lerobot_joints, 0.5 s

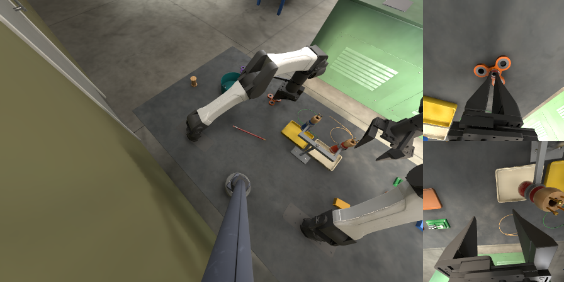R joints 1 29 69 86 90 2, 398 -293 121, -7 -1 -100, 1 100 -1, 75. L joints 27 61 36 84 91 -55, 498 121 23, -1 2 -100, 99 14 0, 10. Camera -115 39 622, 30 26 -92, 65 -76 0
{"right_j1.pos": 1.1, "right_j2.pos": 28.9, "right_j3.pos": 68.9, "right_j4.pos": 86.1, "right_j5.pos": 90.3, "right_j6.pos": 1.7, "right_grip.pos": 100, "left_j1.pos": 26.9, "left_j2.pos": 60.6, "left_j3.pos": 35.9, "left_j4.pos": 84.4, "left_j5.pos": 90.8, "left_j6.pos": -55.2, "left_grip.pos": 13}

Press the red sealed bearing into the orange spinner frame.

{"right_j1.pos": 1.1, "right_j2.pos": 28.9, "right_j3.pos": 68.9, "right_j4.pos": 86.1, "right_j5.pos": 90.3, "right_j6.pos": 1.7, "right_grip.pos": 100, "left_j1.pos": 26.9, "left_j2.pos": 60.9, "left_j3.pos": 36.0, "left_j4.pos": 84.1, "left_j5.pos": 90.8, "left_j6.pos": -55.2, "left_grip.pos": 13}
